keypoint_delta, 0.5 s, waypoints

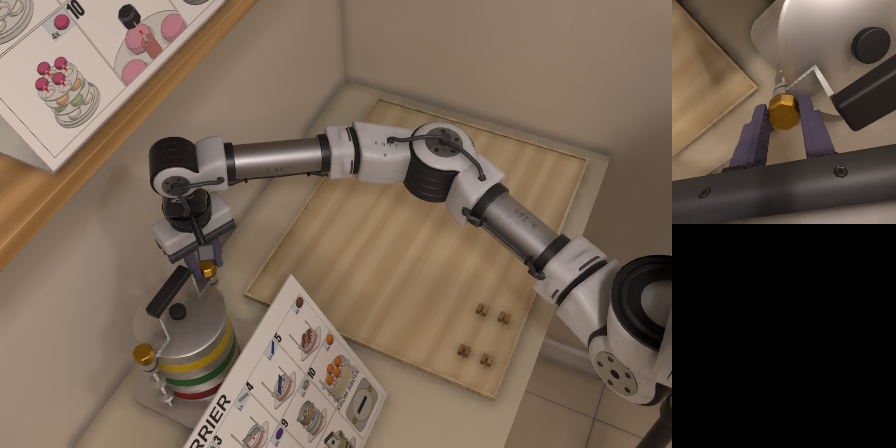R -253 905 659, 0 100 0, -80 0 -61, 28. Base. Camera 1954, -4 78 63, 100 5 0

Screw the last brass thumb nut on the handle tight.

R500500500481500464519500536
